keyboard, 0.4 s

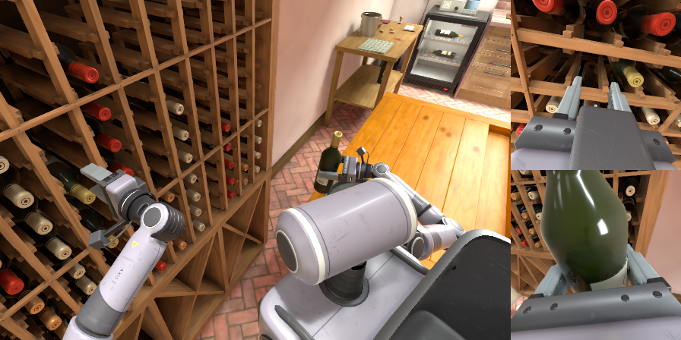R 272 762 888, -94 12 31, 30 -12 95, 79. L -338 432 457, -83 3 56, 1 100 -3, 44. Camera 1781, 0 66 75, 100 0 0

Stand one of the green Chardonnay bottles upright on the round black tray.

R> d87 r5 w43 k5 e10 x18 L> a3 r3 s2 q1
